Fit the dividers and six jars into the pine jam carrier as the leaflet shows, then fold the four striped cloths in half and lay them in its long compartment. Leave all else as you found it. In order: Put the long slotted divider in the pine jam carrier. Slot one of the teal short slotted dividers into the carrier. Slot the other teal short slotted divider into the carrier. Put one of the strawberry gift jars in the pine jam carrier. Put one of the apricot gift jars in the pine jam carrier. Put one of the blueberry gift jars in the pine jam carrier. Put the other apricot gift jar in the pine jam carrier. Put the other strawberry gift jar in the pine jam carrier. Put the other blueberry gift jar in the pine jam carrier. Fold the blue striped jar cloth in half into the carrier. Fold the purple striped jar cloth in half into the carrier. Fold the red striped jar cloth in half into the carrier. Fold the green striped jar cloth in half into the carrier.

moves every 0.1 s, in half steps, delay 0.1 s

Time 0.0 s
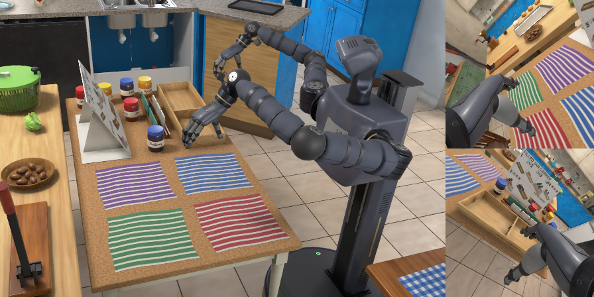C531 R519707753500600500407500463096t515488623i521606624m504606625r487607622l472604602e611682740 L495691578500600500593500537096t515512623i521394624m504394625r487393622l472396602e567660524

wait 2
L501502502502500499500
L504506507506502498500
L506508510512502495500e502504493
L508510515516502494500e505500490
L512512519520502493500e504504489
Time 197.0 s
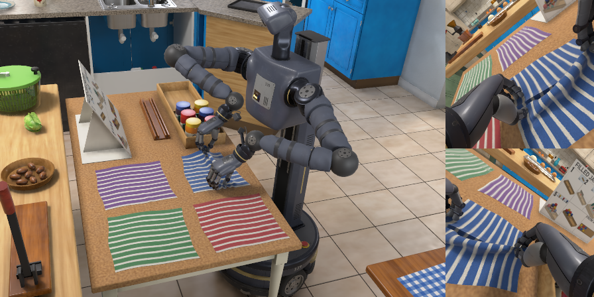C531 R498747651500599489403497474000t516545622i521558625m504557624r488552621l472555609e462672706 L511755608494599509596504527026t515473623i521434624m504430625r487436622l473434609e611705573

L503502500t500506501i500495501m500497500r500492500l500492500
Ll500494500
Lt499507501m500498500
L500502500t499507501
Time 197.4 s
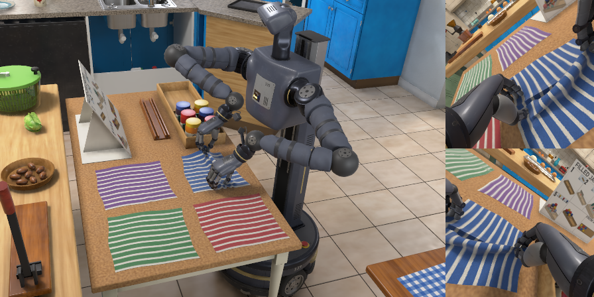C531 R498747651499599489403497474000t516545622i521558625m504557624r488552621l472555609e462672706 L512755608494599509596503527031t516474624i521429626m504428625r487428622l472426609e611705573

Lt499508501m500498501
Lt499506501i500501500m500501501r500501500l500501500
Lt499506501
Lt500501500i500503499r500506500l500506500
Lt500494499i500505499m500502499r500507500l500507500
Lt501489498i500506499m500503499
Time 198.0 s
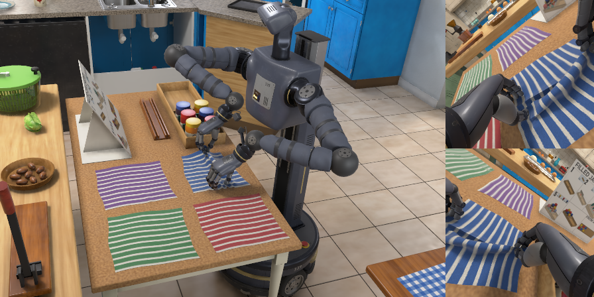C531 R498747651500599489403497474000t516545622i521558625m504557624r488552621l472555609e462672706 L512755608494599509596503527033t515477624i521431625m504428626r487431622l472429609e611705573

hold
Lt501489497i500505499m500504499l500502500
Lt500494499m500505499r500502500l500502500
Lt500495499i500504499m500505499l500502500
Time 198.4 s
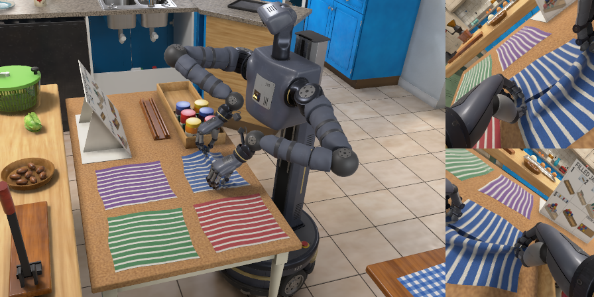C531 R498747651500599489403497474000t516545622i521558625m504557624r488552621l472555609e462672706 L512755608494599509596503527016t516464622i521437624m504430625r487435622l472433609e611705573

Lr500503500l500502500
Lt500496499i500503500m500504500l500502500
Lt500498500r500502500l500502500
Lt500495499i500503500m500505500r500502500l500502500
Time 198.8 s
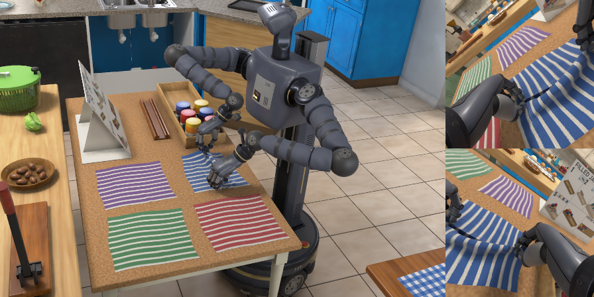C531 R498747651500599489403497474000t516545622i521558625m504557624r488552621l472555609e462672706 L512755608494599509596503527008t516460621i521441624m504433625r487438622l472436609e611705573

Lm500505499r500502500l500502500
Lt500499500r500502500l500503500
Lt499503501r500503500
Lt499505502i500499501m500501500
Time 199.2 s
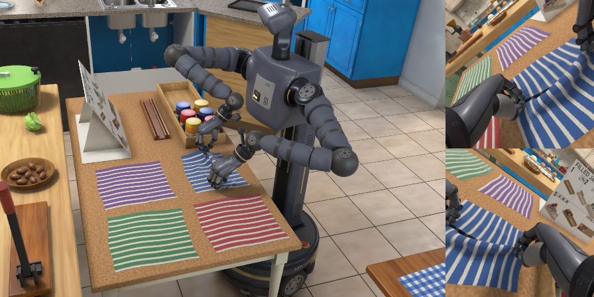C531 R498747651500599489403497474000t516545622i521558625m504557624r488552621l472555609e462672706 L512755608494599509596503527003t516457621i521443624m504437624r487441622l472439609e611705573

Lt499506502i500498501
Lt500505502i500498501l500501500
Lm500501501
Lt500504501
L500498500r500501500l501501500
L500496500
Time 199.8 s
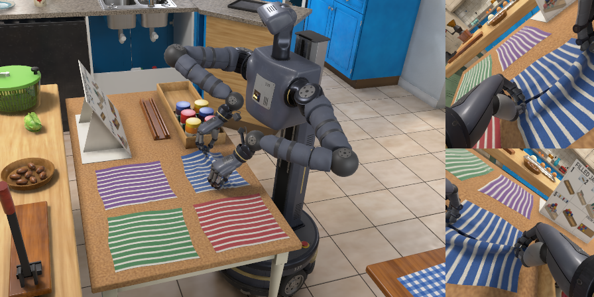C531 R498747651500599489403497474000t516545622i521558625m504557624r488552621l472555609e462672706 L512755608494599509596503527009t516463623i521441625m504437625r487443622l472441609e611705573

L500492500
L500488500t500501501i500499500
L500486500t500503501i500497501m500499500r500497500l499497500
L501486502t500505501i500495501m500497500r500492500l499492500
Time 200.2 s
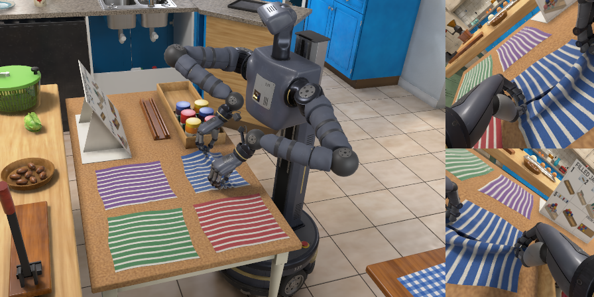C531 R498747651500599489403497474000t516545622i521558625m504557624r488552621l472555609e462672706 L512754608494599509596503527012t515466624i521441625m504438625r487444622l473442609e611705573

L501486502t500510500i500490500m500492500r500487500l500491500
L501486502t500504500i500496500m500497500r500493500l501493500
L503486500t500509500i500491500m500492500r500491500l501489500
L503488500t500503500i500497500m500497500r500496500l500494500
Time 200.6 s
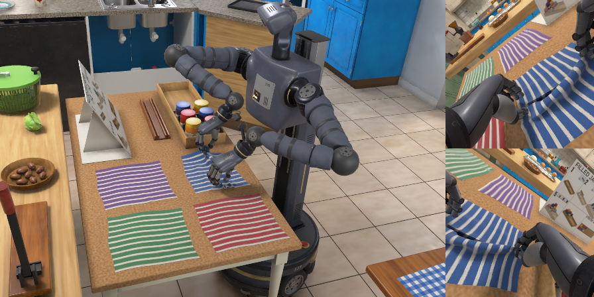C531 R498747651500599489403497474000t516545622i521558625m504557624r488552621l472555609e462672706 L512751608494599509596503527027t515474624i521433625m504432625r487432622l472432609e611704573

L501490502t500509500i500491500m500492500r500491500l500491500
L501492502t500503500i500497500m500498500r500497500l500497500
L503494503t500509500i500492500m500492500r500492499l500492500
L504498502t500503500i500497500m500497500r500497499l500497500
